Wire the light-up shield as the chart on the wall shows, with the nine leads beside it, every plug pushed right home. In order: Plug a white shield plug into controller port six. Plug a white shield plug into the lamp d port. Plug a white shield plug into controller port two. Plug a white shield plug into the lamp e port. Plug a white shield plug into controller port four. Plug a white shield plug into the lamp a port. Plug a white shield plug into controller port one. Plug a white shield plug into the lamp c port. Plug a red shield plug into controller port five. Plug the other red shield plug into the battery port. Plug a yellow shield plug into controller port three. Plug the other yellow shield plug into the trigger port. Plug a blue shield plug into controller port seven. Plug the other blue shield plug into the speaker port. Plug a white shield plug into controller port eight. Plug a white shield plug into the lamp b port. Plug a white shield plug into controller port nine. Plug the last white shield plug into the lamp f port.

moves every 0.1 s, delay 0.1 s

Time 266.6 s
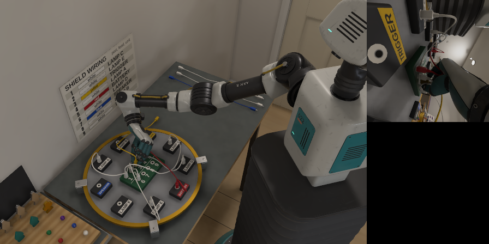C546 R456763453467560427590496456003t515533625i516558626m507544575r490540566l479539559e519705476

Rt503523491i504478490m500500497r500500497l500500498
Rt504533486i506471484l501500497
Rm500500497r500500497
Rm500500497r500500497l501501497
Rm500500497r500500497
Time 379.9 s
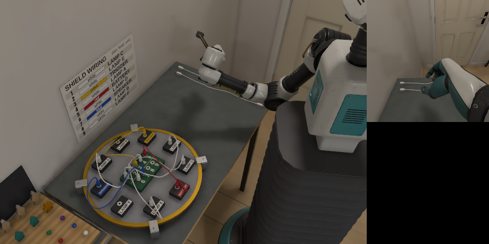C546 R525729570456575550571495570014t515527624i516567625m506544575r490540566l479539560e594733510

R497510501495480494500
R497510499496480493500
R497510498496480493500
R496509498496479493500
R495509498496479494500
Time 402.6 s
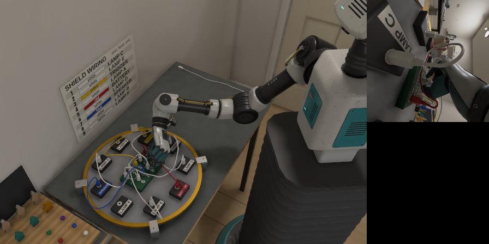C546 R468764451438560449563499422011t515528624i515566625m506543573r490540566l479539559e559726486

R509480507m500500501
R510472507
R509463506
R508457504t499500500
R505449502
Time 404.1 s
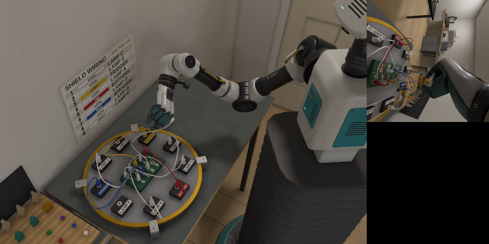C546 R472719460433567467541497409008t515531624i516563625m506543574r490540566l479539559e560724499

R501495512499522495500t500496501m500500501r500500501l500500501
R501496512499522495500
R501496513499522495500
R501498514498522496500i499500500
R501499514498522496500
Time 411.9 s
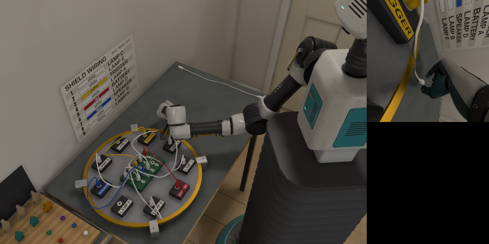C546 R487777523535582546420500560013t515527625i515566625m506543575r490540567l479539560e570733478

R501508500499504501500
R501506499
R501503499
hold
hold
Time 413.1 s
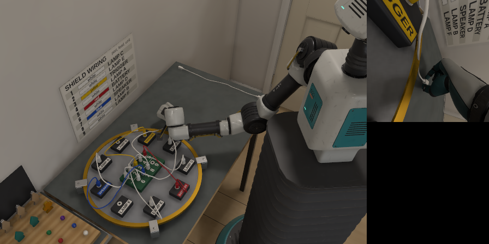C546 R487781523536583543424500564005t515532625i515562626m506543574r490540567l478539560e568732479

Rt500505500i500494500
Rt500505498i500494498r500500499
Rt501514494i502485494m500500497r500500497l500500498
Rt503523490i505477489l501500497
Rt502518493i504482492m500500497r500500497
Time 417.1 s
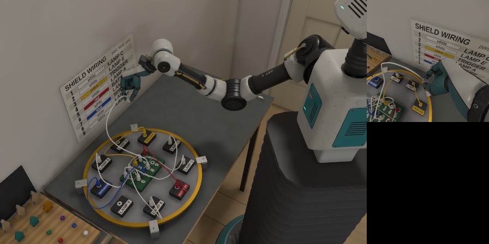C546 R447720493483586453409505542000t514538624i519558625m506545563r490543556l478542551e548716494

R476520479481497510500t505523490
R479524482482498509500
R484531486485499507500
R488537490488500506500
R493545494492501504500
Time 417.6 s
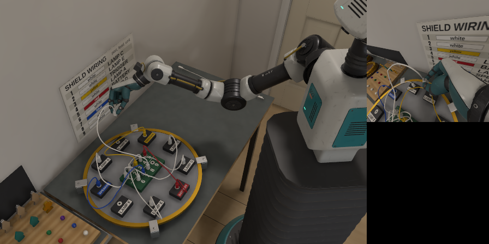C546 R436729484475566429407503536000t515537624i516558625m506545563r490543556l478542551e548716494

R497549497496501503500
R500549499
R502545500
R502535500
R502526499
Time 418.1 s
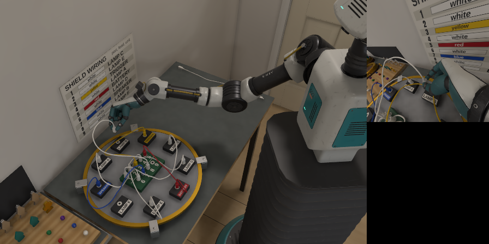C546 R433750482472560425407502536000t515537624i516558625m506545563r490543556l478542551e549717492

R501515499
R502509499t503516494i503483493
Rt502510497i502489496
hold
hold
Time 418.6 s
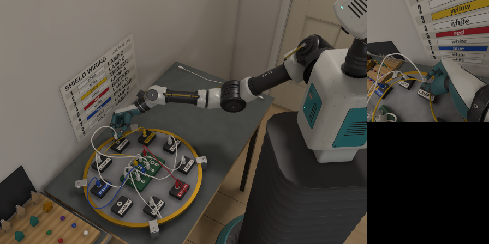C546 R433759483472560425407502536000t516537624i516558625m506545563r490543556l478542551e548716491

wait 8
R501498500
R501498501499500500500
R500500502
R500503501499500499500
R501504499
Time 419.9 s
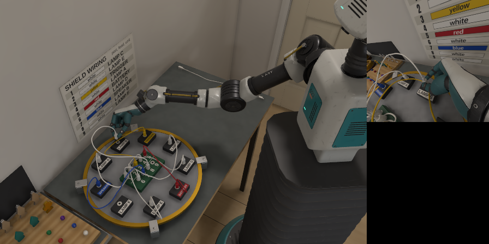C546 R433759483472559424407503536000t516536624i516558625m506545563r490543556l478542551e547716492

R503503497
R504502495
R506500493
R506498492t500511496
R506498491
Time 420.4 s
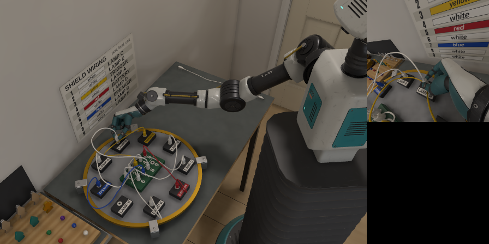C546 R434761482473559424407504536000t516536624i516558625m506545563r490543556l478542551e547716491

R506498492
R506498492
R506498493
R505498494
R502497497
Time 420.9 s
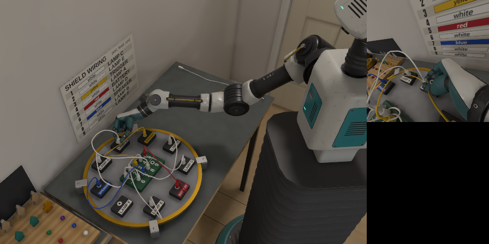C546 R436761479473559424407504536000t515536624i516558625m506545563r490543556l478542551e551720490

R500498501
R497497505
R496497508
R495496508
R496496508
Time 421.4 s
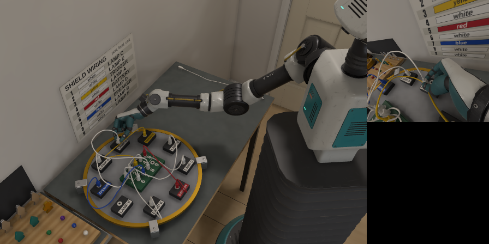C546 R436761480473559424407504536000t515536624i516558625m506545563r490543556l478542551e550719490

R497496505
R499496503
R500496500
hold
hold
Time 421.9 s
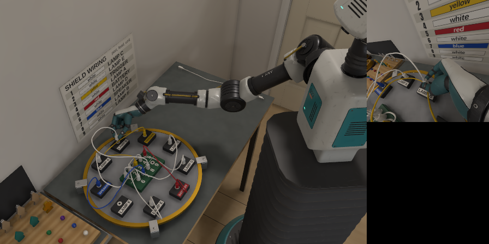C546 R434760483473559424407504536000t515536624i516558625m506545563r490543556l478542551e547716492

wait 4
R500499500500499500500
R500499502500497500500
R499499503499496500500
R499500503
R500501502500498500500
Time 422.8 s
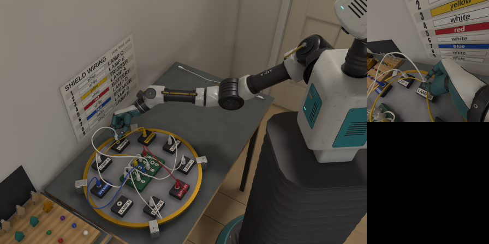C546 R433761483475559423406504533000t515536624i516558625m506545563r490543556l478542551e545713492

R501501500
hold
R502498498500500500500
R503498497
R503498496
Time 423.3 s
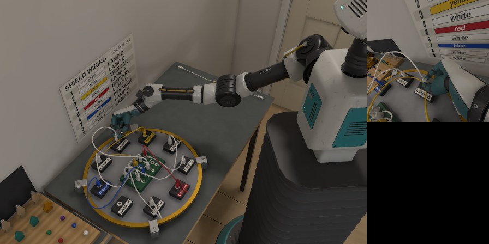C546 R433762484476559423405504532000t515536624i516558625m506545563r490543556l478542551e543711493

R503498496
R502497497
hold
R502498498
hold
hold
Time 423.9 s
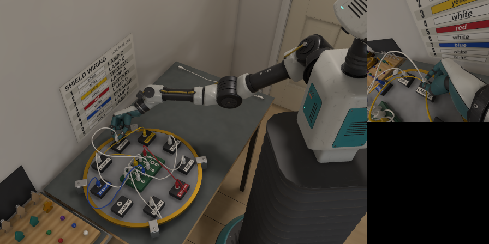C546 R434762483477559422405504532000t515536624i516558625m506545563r490543556l478542551e544712492

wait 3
R501497501
R500497502
R500496501503500500500
R500496499508500499500
R500495496514500499500
R500496495518500499500
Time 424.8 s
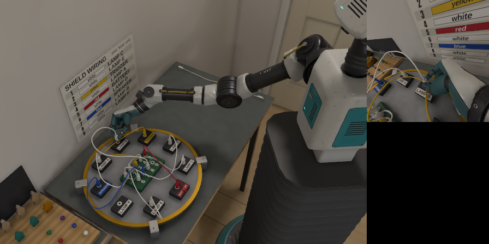C546 R433761483477562425405503532000t515536624i516558625m506545563r490543556l478542551e544712492

R500496493519500499500
R500496493518500499500t500513496i502486495
R500497494513500500500t500512497i502487496
R501499496507500500500t501510497i502489496
R502499497
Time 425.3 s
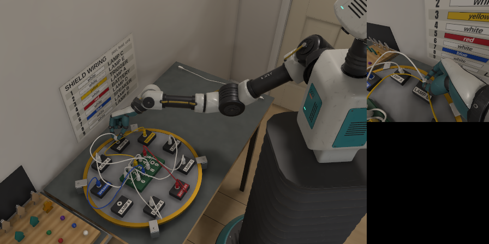C546 R433761482478580444405496532000t515536624i516558625m506545563r490543556l478542551e545715485

R503498497
R503498496
R503498495
R502498495
R502498496
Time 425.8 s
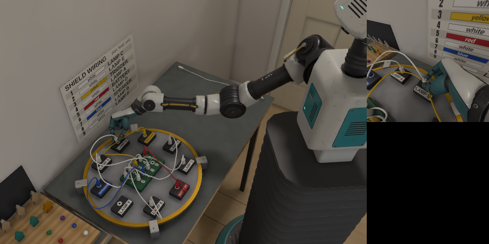C546 R433762481478581445405496532000t515536624i516558625m506545563r490543556l478542551e546716484

hold
hold
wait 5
R502498497
R504498496499500500500
R506498493498500500500
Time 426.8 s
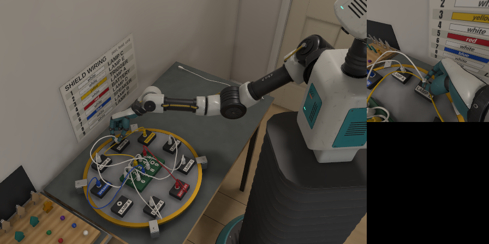C546 R434761480478581445405496532000t515536624i516558625m506545563r490543556l478542551e546717483

R507498492498500500500
R507498491498500500500
R507498491497500501500
R507498491
R508499491497500500500
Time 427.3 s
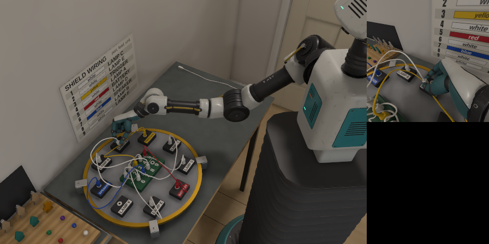C546 R436761476478579442405497532000t515536624i516558625m506545563r490543556l478542551e549720483

R508498490498500500500
R509498490498500500500
R509499489
R508498489498500500500
R508500490
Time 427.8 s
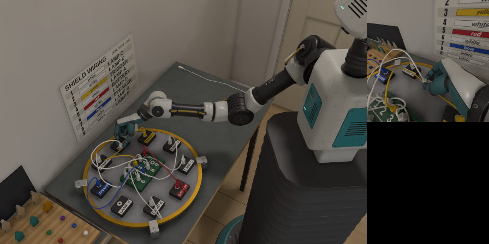C546 R439761472478577440405498532000t515536624i516558625m506545563r490543556l478542551e553723481

R506500492
R505503494
R503504496
R502505498
hold
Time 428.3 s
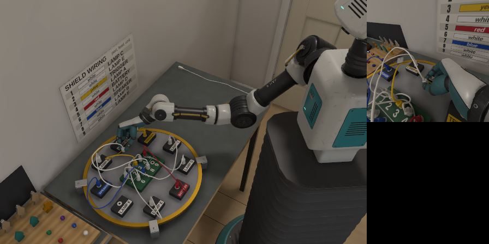C546 R441763469478576439405498532000t515536624i516558625m506545563r490543556l478542551e555725479

R500500500
R499497501499500501500
R500493502
R500489502498500500500
R501486501498500500500
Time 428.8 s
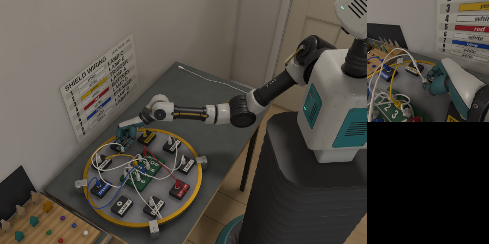C546 R441763470477575438405498532000t515536624i516558625m506545563r490543556l478542551e555725480

R500486502497500500500
R498489505496500500500
R495492511494500500500
R493494515493500501500
R492495517492500501500
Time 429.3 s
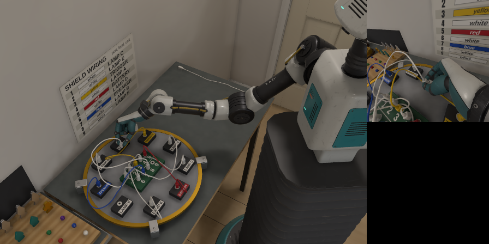C546 R440759473478571433405501532000t515536624i516558625m506545563r490543556l478542551e554723483

R492497516492500501500
R492498516493500501500
R492499514493500501500
R493500512494500500500
R495501510495500500500
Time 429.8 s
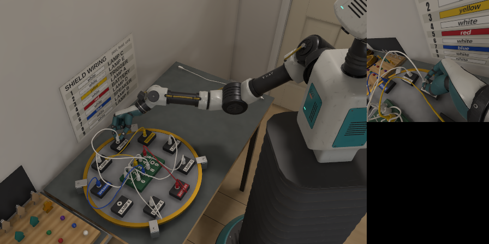C546 R435758480477562425405503532000t515536624i516558625m506545563r490543556l478542551e549718490

R497500508496500500500
hold
hold
R501497499
hold
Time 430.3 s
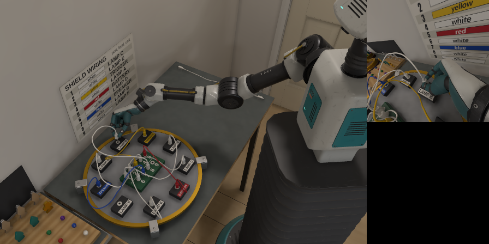C546 R434759483477558422405505532000t515536624i516558625m506545563r490543556l478542551e545713493

hold
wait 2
R501499499
R501501499500500499500
R501504498500500498500
R501505498500500497500
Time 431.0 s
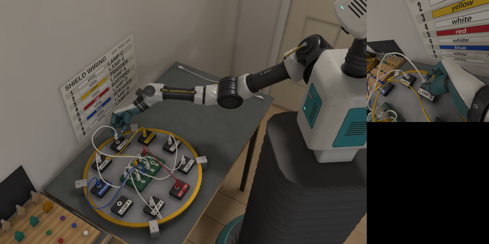C546 R433759483477558422405505532000t515536624i516558625m506545563r490543556l478542551e544713493

R501506499
R501505500
R502505500
R502504499
R502503499
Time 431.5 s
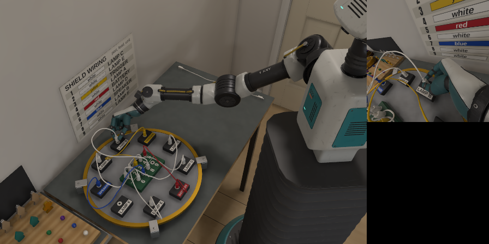C546 R433763483478559422405507532000t516536624i516558625m506545563r490543556l478542551e542710492

R503504498500500499500t500513496i501488496
R503504498t500515495i502486495
Rt500518493i503483493
Rt500520492i503481492
Rt500522491i503478491
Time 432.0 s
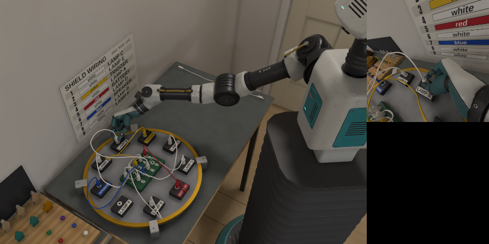C546 R433763483478559422406508532000t517537624i517558625m506545563r490543556l478542551e541709492

Rt500524490i504476489
hold
hold
hold
hold
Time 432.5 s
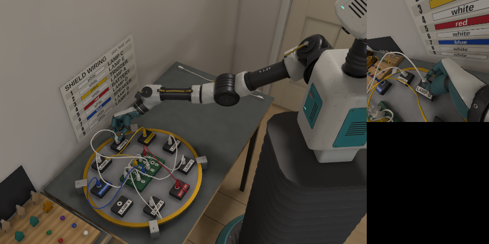C546 R433763483479559422406508532000t516537624i518558625m506545563r490543556l478542551e541709492

R503502498
R504503498
R504505498
R505506498
R504507497
R504508496
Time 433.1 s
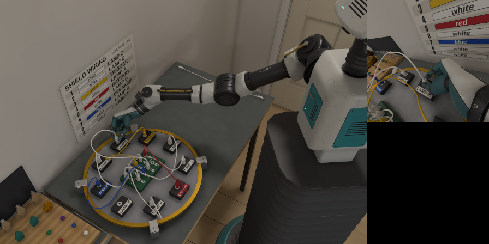C546 R433764483478559422405507532000t516537624i518558625m506545563r490543556l478542551e541709492

R503509496
R503509497
R502509498
R503509500
R504509500
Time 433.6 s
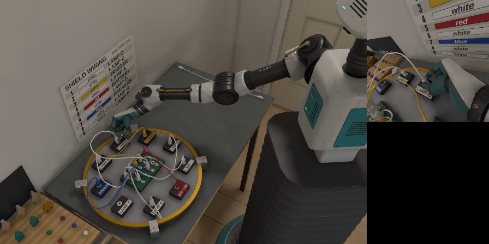C546 R433764482478558422405507532000t517537624i518557625m506545563r490543556l478542551e539706492

R505509500
R506509499
R507509498
R507510496
R507510495
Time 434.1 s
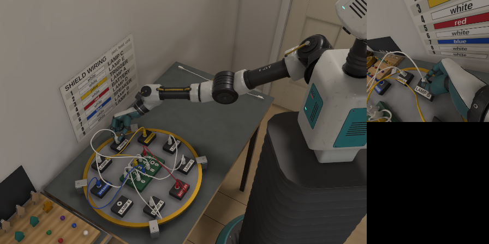C546 R433764483478558422405507532000t518537624i518558625m506545563r490543556l478542551e539707492

R505510494
R503507495
R503507495
R503507496
R503507497
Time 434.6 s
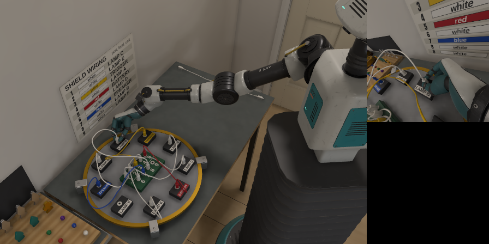C546 R434765483478558422406507532000t517537624i518557625m506545563r490543556l478542551e539707492

hold
hold
R502503498t499519493i501483493
R501500499t500506498i500494498
R501500499t500499500i500501500
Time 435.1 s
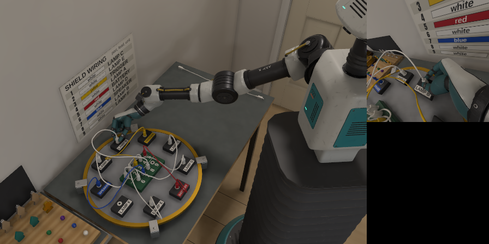C546 R434765483478558422405507532000t517536624i517557625m506545563r490543556l478542551e539706492

Rt501497500i501503500
R502500498t501496500i501506500
R502497498t499494499i499507500m500499505r500498504l501498502
Ri498505501m500499506r500499503l500499503
Rt498497500m500500506r500498507l501498506
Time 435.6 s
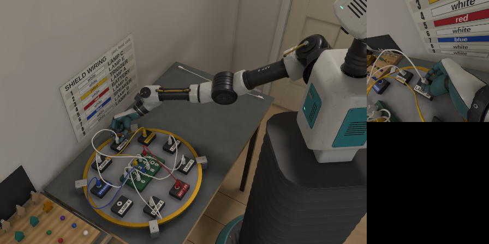C546 R433766483479559422406508532008t517531624i517563625m506545563r490542556l478542551e539707492

R502496500t499500500m500500506r500499504l500499504
R502494502m500500505
R503491506m500499504r500500502l500500502
R504487508m500500502r500500502
R505480510r500500502
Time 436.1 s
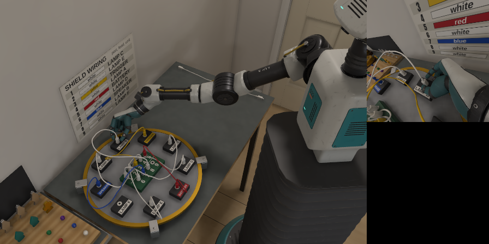C546 R434764484479559422406508532011t516529624i515565626m507544573r490540563l478539557e540708493

R506473510m500500501r500500502l500500501
R506464510r500500502l500500501
R505457508
R506454507500499500500
R509456508500498500500
